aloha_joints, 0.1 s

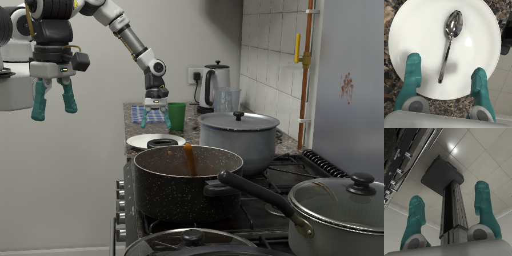R joints 14 7 -38 135 6 40 -22, 240 -400 247, 0 0 -100, -57 -82 0, 72. L joints 42 65 29 88 -12 40 -107, 480 260 69, 0 -36 -93, -100 0 0, 72. Torso joints 854. Camera 357 -1271 411, 16 96 -22, 99 -15 2
[0.730, 1.136, 0.504, 1.542, -0.202, 0.700, -1.866, 1.00, 0.243, 0.115, -0.667, 2.358, 0.113, 0.700, -0.382, 1.00, 0.854]

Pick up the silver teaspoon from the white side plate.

[0.744, 1.152, 0.516, 1.532, -0.196, 0.706, -1.884, 0.44, 0.241, 0.114, -0.666, 2.358, 0.110, 0.699, -0.379, 1.00, 0.854]
